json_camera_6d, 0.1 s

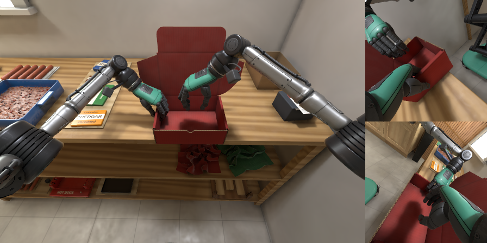R 43 -52 560, 3 69 73, -100 -4 8, 34, tips 15 22 124, 21 72 125, 4 71 125, -12 72 122, -27 75 109. L -107 -18 636, 5 69 72, -97 -13 19, 3, tips 16 -51 123, 20 -71 125, 4 -68 124, -13 -65 121, -28 -80 110. Base. Head 3 43. Camera 1345, 0 -68 -73
{"right": {"position": [0.043, -0.052, 0.560], "rotation": [-0.083, 0.727, -0.682, -0.996, -0.040, 0.079], "gripper": 0.034, "thumb": [0.015, 0.022, 0.124], "index": [0.021, 0.072, 0.125], "middle": [0.004, 0.071, 0.125], "ring": [-0.012, 0.072, 0.122], "little": [-0.027, 0.075, 0.109]}, "left": {"position": [-0.107, -0.018, 0.636], "rotation": [-0.225, 0.709, -0.669, -0.973, -0.126, 0.193], "gripper": 0.003, "thumb": [0.016, -0.051, 0.123], "index": [0.020, -0.071, 0.125], "middle": [0.004, -0.068, 0.124], "ring": [-0.013, -0.065, 0.121], "little": [-0.028, -0.080, 0.110]}, "base": [0.000, 0.000, 0.000], "head": [0.045, 0.745]}

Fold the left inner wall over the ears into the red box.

{"right": {"position": [-0.005, -0.042, 0.539], "rotation": [-0.056, 0.756, -0.652, -0.997, -0.006, 0.078], "gripper": 0.034, "thumb": [0.015, 0.022, 0.124], "index": [0.021, 0.072, 0.125], "middle": [0.004, 0.072, 0.125], "ring": [-0.012, 0.073, 0.122], "little": [-0.027, 0.075, 0.109]}, "left": {"position": [-0.108, -0.017, 0.637], "rotation": [-0.224, 0.708, -0.669, -0.973, -0.125, 0.193], "gripper": 0.000, "thumb": [0.018, -0.076, 0.110], "index": [0.020, -0.056, 0.121], "middle": [0.004, -0.061, 0.122], "ring": [-0.012, -0.064, 0.121], "little": [-0.028, -0.080, 0.110]}, "base": [0.000, 0.000, 0.000], "head": [0.045, 0.744]}
